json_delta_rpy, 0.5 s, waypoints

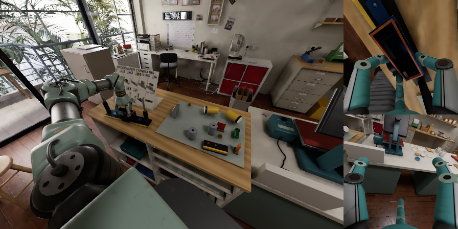R 271 -542 204, 95 10 -29, 2 -97 -25, 142, tips 0 -82 147, 71 41 147, -71 41 147. L 332 700 73, -2 3 -100, 92 39 -1, 56, tips 0 42 147, 27 -19 146, -26 -19 145. Base. Head 42 41. Camera 86 57 596, 56 50 -66, 67 -75 0

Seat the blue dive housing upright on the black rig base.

{"right": {"position": {"x": -0.4, "y": -1.1, "z": -0.4}, "rotation": {"roll": 0.1, "pitch": 0.0, "yaw": 0.0}}, "left": {"position": {"x": 0.3, "y": 0.1, "z": -7.2}, "rotation": {"roll": -0.3, "pitch": -0.3, "yaw": 0.0}, "grip": 0.40, "thumb": {"thumb_x": 0.0, "thumb_y": 1.3, "thumb_z": 0.0}, "index": {"index_x": 0.9, "index_y": -1.0, "index_z": 0.0}, "middle": {"middle_x": -1.3, "middle_y": -0.9, "middle_z": 0.2}}, "base": {"forward": 0.0, "left": -0.1, "turn_left": 0.0}, "head": {"pan": 0.3, "tilt": 0.0}}
